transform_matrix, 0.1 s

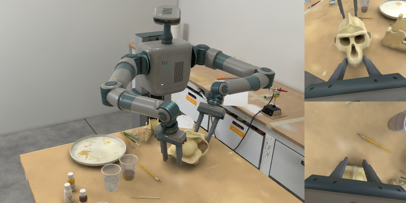R 721 -346 51, -9 18 -98, -89 -45 0, 60. L 602 -113 45, 28 -56 -78, -89 -46 0, 62. Camera 1830 -1050 912, -80 43 -41, 47 88 2
right matrix: 0.442 -0.892 -0.094 0.721 -0.874 -0.452 0.178 -0.346 -0.201 0.004 -0.980 0.051; gripper: 0.060
left matrix: 0.356 -0.890 0.284 0.602 -0.690 -0.455 -0.562 -0.113 0.630 0.004 -0.777 0.045; gripper: 0.062

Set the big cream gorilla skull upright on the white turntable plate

right matrix: 0.445 -0.890 -0.097 0.719 -0.871 -0.456 0.183 -0.343 -0.207 0.003 -0.978 0.084
left matrix: 0.350 -0.890 0.290 0.603 -0.682 -0.455 -0.573 -0.116 0.642 0.003 -0.767 0.079; gripper: 0.054
